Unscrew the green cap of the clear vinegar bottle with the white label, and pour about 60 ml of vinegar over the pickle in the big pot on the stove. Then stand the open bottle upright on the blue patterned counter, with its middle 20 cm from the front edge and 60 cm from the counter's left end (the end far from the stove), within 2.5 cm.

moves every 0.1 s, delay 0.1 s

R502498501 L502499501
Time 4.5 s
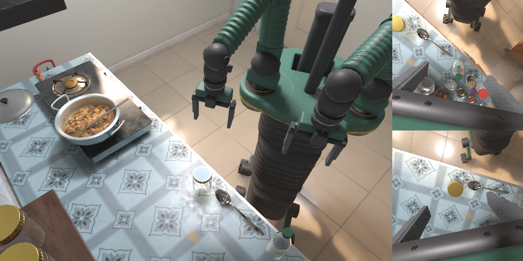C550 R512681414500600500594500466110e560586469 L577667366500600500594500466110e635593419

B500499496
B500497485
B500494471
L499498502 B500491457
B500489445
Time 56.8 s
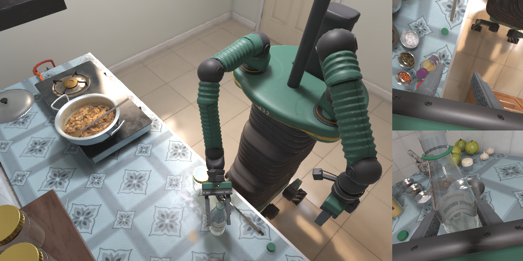C550 R519751346505542409400500495060e510653448 L597708339500600500570500571055e587601407

R500524502
R499517503
R499511502
R499505502
R500502502
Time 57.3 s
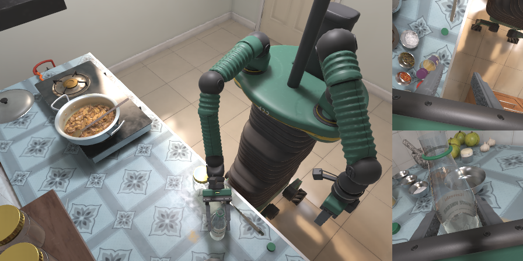C550 R519762346505542409400500495060e511665446 L597708339500600500570500571055e587601407

hold
hold
R500498501
hold
hold
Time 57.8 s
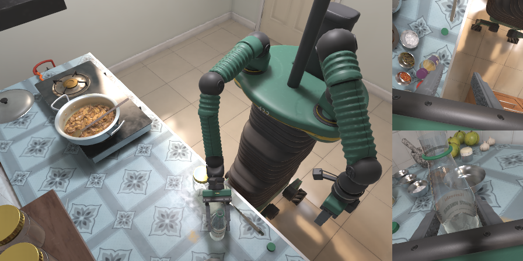C550 R519763346504542409400500495060e511666446 L597708339500600500570500571055e587601407

hold
hold
R499498503
hold
hold
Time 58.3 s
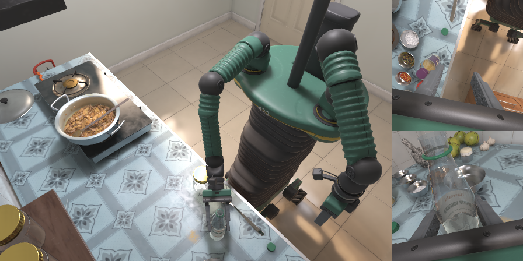C550 R518763346504542409400500495060e511666446 L597708339500600500570500571055e587601407

hold
hold
hold
R500499502500500500500
hold
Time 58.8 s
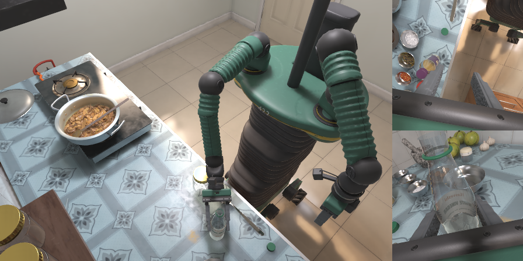C550 R518763346504542410400500495060e511666446 L597708339500600500570500571055e587601407

R500499501500500500540
hold
hold
hold
R500498502
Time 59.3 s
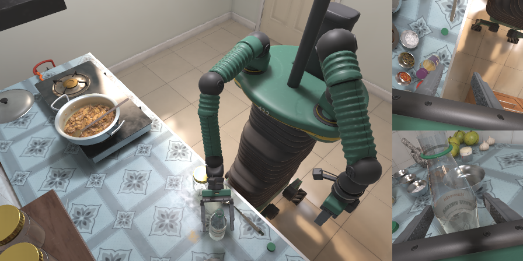C550 R518763346505542410400500495096e511666446 L597708339500600500570500571055e587601407

hold
hold
hold
hold
R500497502
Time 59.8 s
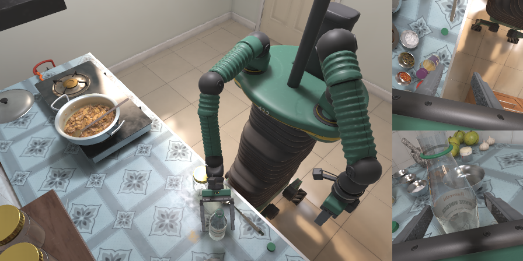C550 R518763346505542410400500495100e511666446 L597708339500600500570500571055e587601407

R500496506
R500493513
R500488520
R499483527
R498478532
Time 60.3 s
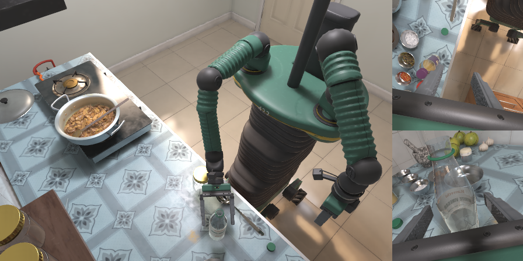C550 R518760352504542410400500495100e509662448 L597708339500600500570500571055e587601407

R498473534
R499471533
R499473529
R499477523
R500482516
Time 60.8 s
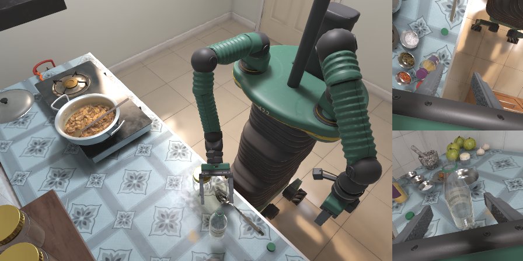C550 R517748368504543410400500495100e505647455 L597708339500600500570500571055e587601407

R500489510
hold
hold
hold
hold
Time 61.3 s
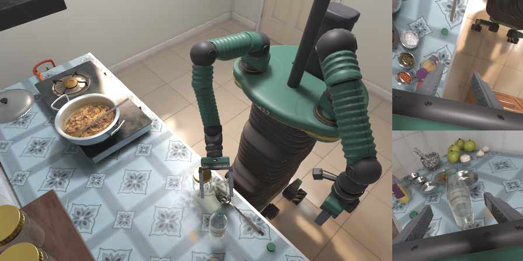C550 R517744371504543410400500495100e504642458 L597708339500600500570500571055e587601407

hold
hold
hold
hold
hold
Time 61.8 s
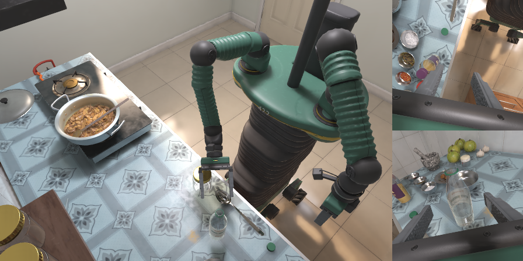C550 R517744371505542410400500495100e504642458 L597708339500600500570500571055e587601407

hold
hold
hold
hold
hold
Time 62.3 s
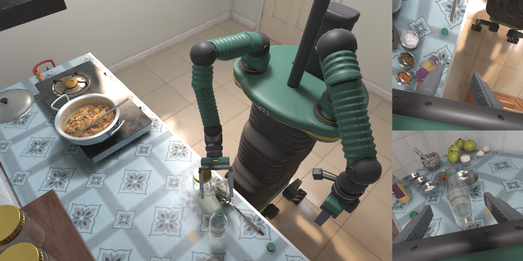C550 R517744371505542410400500495100e504642458 L597708339500600500570500571055e587601407

hold
hold
hold
hold
hold
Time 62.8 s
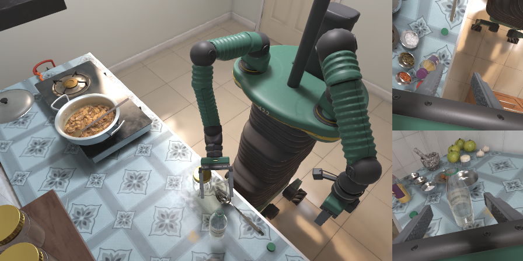C550 R517744371505542410400500495100e504642458 L597708339500600500570500571055e587601407

hold
hold
hold
hold
hold
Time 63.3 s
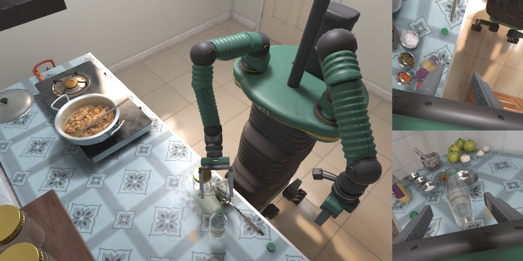C550 R517744371505542410400500495100e504642458 L597708339500600500570500571055e587601407

hold
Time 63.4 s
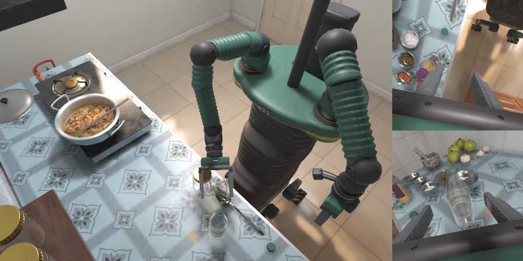C550 R517744371505542410400500495100e504642458 L597708339500600500570500571055e587601407

hold
hold
hold
hold
hold
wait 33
done
